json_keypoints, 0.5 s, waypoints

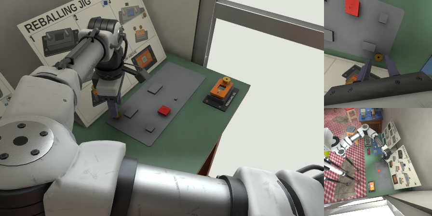R 726 -169 49, 0 -1 -100, -43 90 -1, 40. Base. Camera 397 197 546, 31 -62 -72, -88 -48 3
{"arm": {"points": [725.4, -168.1, 168.8, 738.8, -196.1, 49.1, 713.3, -142.1, 48.5]}, "base": [0.0, 0.0, 0.000]}

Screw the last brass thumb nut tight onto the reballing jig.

{"arm": {"points": [724.9, -167.2, 138.7, 738.4, -195.0, 19.0, 713.1, -140.9, 18.5]}, "base": [-0.2, 0.4, 0.000]}
